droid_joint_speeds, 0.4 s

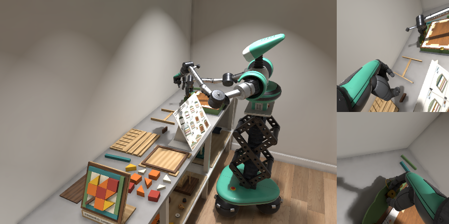R joints 62 9 -39 42 0 -88 85, 661 -256 75, 0 0 -100, 38 -92 0, 22, tips 14 27 125, 24 64 125, 6 64 124, -10 43 56, -22 41 51. L joints 77 58 -48 98 84 -81 1, 533 238 349, 0 0 -100, -82 57 0, 20, tips 15 -22 124, 15 -71 125, 6 -43 74, -10 -41 66, -21 -39 60. Torso joints 303. Base. Camera -193 2071 1089, 37 -82 -43, -91 -41 0

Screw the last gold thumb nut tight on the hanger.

[-0.40, 0.54, 0.04, 0.86, 0.57, 0.63, -1.37, 0.72, 0.000, -0.005, -0.002, 0.000, 0.006, 0.000, 0.000, 0.005, 0.001, 0.001, -0.006, 0.011, -0.001, -0.002, 0.008, 0.00, 0.00, 0.00, 0.00, 0.00, 0.00, 0.00, 0.80, 0.000, 0.000, 0.000, 0.000, 0.000, 0.000, 0.000, 0.000, 0.000, 0.000, 0.000, 0.000, 0.000, 0.000, 0.000, 0.000, 0.000, 0.000, 0.000]
